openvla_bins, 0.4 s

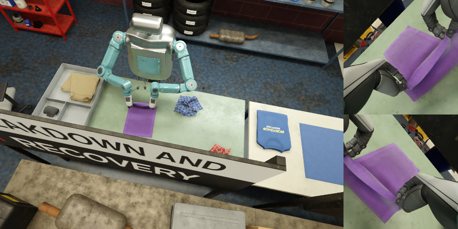R -342 -94 1712, -3 11 99, -5 99 -11, 0, tips 14 44 121, 20 57 125, 4 56 124. L -159 -81 1716, 1 12 99, 18 -98 11, 0, tips 15 -42 123, 22 -56 126, 1 -51 124. Base. Camera 1585, 5 -46 -89

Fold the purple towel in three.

124 157 136 136 127 128 0 128 128 128 128 128 128 128 128 128 125 154 138 136 128 129 0 128 128 128 128 128 128 128 128 128 128 128 128
